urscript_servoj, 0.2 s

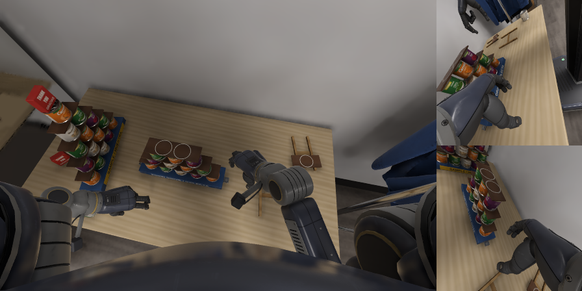R joints -7 -27 -15 130 0 -67 -10, 292 -73 218, 0 1 -100, 88 48 0, 69, tips 15 5 125, 24 88 125, 7 89 125, -10 40 66, -22 39 60. L joints 107 76 -146 102 113 -33 -101, 203 291 116, 0 0 -100, -31 95 0, 68, tips 15 -5 125, 24 -88 125, 6 -88 125, -10 -40 66, -21 -39 59. Torso joints 691. Base. Head 0 63. Camera 93 2 812, 45 0 -89, 0 -100 0
servoj([-0.1209, -0.4713, -0.2637, 2.2750, -0.0007, -1.1781, -0.1792]) # right
rq_move(73) # right
set_thumb([0.015, 0.005, 0.125]) # right
set_index([0.024, 0.088, 0.125]) # right
set_middle([0.007, 0.089, 0.125]) # right
set_ring([-0.010, 0.040, 0.066]) # right
set_little([-0.022, 0.039, 0.060]) # right
servoj([1.8626, 1.3253, -2.5416, 1.7873, 1.9764, -0.5805, -1.7661]) # left
rq_move(73) # left
set_thumb([0.015, -0.005, 0.125]) # left
set_index([0.024, -0.088, 0.125]) # left
set_middle([0.006, -0.088, 0.125]) # left
set_ring([-0.010, -0.040, 0.066]) # left
set_little([-0.021, -0.039, 0.059]) # left
set_torso([0.691])
set_base([0.000, 0.000, 0.0000])
set_head([-0.0016, 1.1002])

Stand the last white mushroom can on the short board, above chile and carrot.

servoj([-0.1548, -0.5746, 0.0465, 2.2901, 0.3726, -1.1697, -0.5924]) # right
rq_move(72) # right
set_thumb([0.015, 0.004, 0.125]) # right
set_index([0.024, 0.089, 0.125]) # right
set_ring([-0.010, 0.040, 0.065]) # right
set_little([-0.022, 0.040, 0.059]) # right
servoj([1.8623, 1.3256, -2.5420, 1.7879, 1.9757, -0.5796, -1.7652]) # left
set_little([-0.021, -0.039, 0.060]) # left
set_base([0.000, 0.000, -0.0002])
